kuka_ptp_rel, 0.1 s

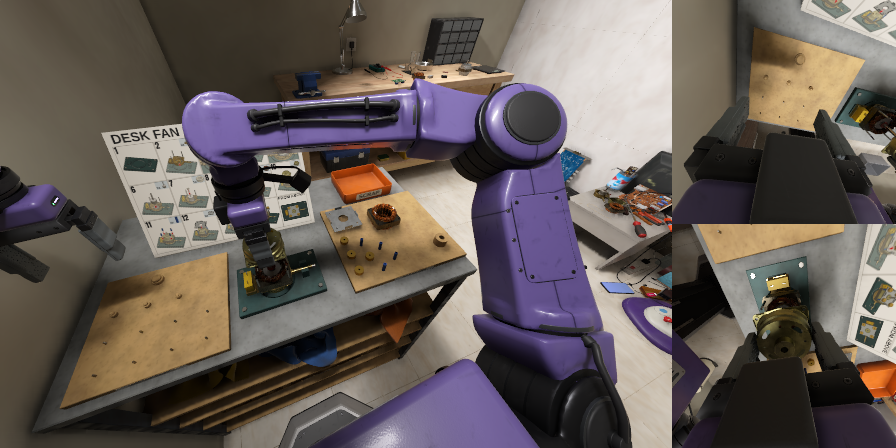R joints 131 19 75 96 -18 -106 17, 424 -9 148, 0 0 -100, 100 -7 0, 75. L joints 170 13 6 97 12 -89 34, 478 269 178, 0 0 -100, 0 -100 0, 94. Torso joints 609. Base. Head -23 46. Camera 124 -31 476, 64 -27 -72, -39 -92 0

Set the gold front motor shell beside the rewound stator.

R: GRIP(65.5)
